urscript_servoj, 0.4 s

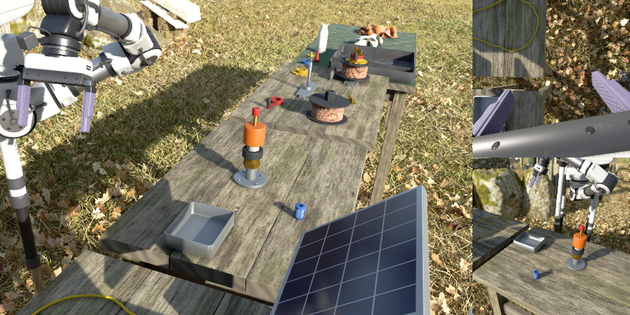R joints -32 111 48 118 53 87 -10, 481 -266 265, -2 -42 -91, -100 3 0, 110. Torso joints 479. Camera 865 -1024 612, -5 89 -45, 99 8 6
servoj([-0.5606, 1.9449, 0.8441, 2.0662, 0.9252, 1.5223, -0.1817])
rq_move(0)
set_torso([0.479])

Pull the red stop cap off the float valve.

servoj([-0.5662, 1.9335, 0.8558, 2.0881, 0.9365, 1.5077, -0.1851])
set_torso([0.520])
